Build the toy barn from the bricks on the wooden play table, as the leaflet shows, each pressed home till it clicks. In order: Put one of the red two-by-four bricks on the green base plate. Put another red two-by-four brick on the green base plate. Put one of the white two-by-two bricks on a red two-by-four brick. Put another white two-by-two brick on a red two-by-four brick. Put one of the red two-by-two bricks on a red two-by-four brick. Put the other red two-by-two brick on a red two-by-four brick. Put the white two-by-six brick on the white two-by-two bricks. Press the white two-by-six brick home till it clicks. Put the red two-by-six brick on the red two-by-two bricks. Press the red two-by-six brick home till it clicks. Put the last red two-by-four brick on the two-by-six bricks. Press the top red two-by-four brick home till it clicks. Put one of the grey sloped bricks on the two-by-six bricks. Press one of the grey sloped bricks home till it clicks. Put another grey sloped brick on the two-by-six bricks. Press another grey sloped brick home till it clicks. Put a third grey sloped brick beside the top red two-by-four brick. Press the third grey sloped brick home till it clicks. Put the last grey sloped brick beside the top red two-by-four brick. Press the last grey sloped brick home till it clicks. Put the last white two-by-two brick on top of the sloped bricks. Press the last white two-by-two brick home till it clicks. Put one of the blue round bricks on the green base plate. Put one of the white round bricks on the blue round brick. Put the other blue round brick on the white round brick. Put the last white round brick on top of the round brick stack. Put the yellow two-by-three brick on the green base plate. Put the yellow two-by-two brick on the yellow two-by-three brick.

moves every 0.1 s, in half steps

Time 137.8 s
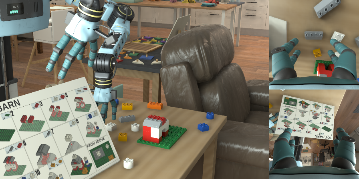C517 R467558496464592517459500409112t519434631i519566631m481566631r481434631e411502504 L477635592500600500532500595081t518549631i519452631m481451631r481549631e488550662

L498512500500498498500
L498526500
L498544498
L498552498
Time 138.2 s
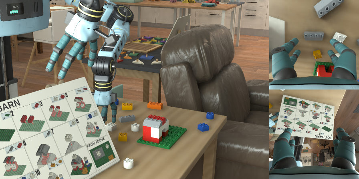C517 R467558496465592517459500409112t519434631i519566631m481566631r481434631e411502504 L477638592500600500531500595081t518549631i519452631m481451631r481549631e487551661

L498554500
L498548502t500496500i500503500m500503500r500496500e491516484
L498536502t500493501i500510501m500509501r500490501
L500526502498498500500t500495500i500505500m500504500r500495500
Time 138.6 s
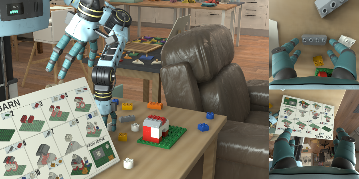C517 R467558496465592517459500409112t519434631i519566631m481566631r481434631e411502504 L477647592500600500531500595075t518546631i519454631m481454632r481545631e485555658

Lt500488500i500512500m500511500r500488500
Lm500510500
L498500500t500490499i500516498m500515498r500484498
Lt500479495i500534491m500532491r500468491
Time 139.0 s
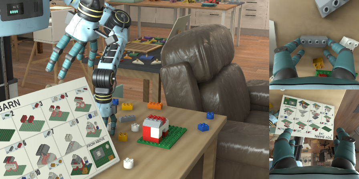C517 R467558496465592517459500409112t519434631i519566631m481566631r481434631e411502504 L477649592500600500531500595059t518537631i519462631m481466631r481533631e485555658

Lt500468490i500550480m500544481r500456481
L498496500t500473493i500543485m500529488r500471488
L498480502t500481496i500534491m500502500r500497500
L502460502500498500500t501488498i500524495m500487506r500512506
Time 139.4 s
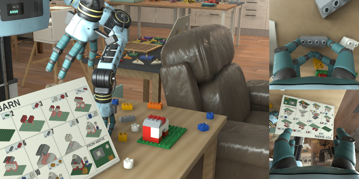C517 R467558496464592517459500409112t519434631i519566631m481566631r481434631e411502504 L477648592500600500531500595057t518535630i519462631m481493623r481506623e485555658

L514428505500484500500t501493500i500517498m500482507r500518507
L530406509500464500500t500495500i500512498m500481505r500519505
L557404516500440500500t500497500i500509499m500484503r500516503
L583418524500420500500t500498500i500506499m500488501r500512501
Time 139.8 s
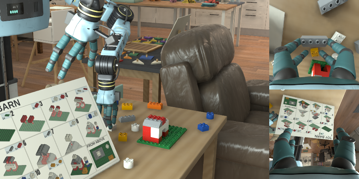C517 R467558496464592517459501409112t519434631i519566631m481566631r481434631e411502504 L481635593500600499514501599059t519538631i519463631m481474630r481524630e487550664

L607440529502406500500t500497500i500506500m500493501r500506501e511466534
L617456531502400500500t500492500i500511499m500502500r500498500
L623464533500400500500t500486499i500520497m500513498r500487498
L623468533500400500500t500480496i500529493m500522494r500478494
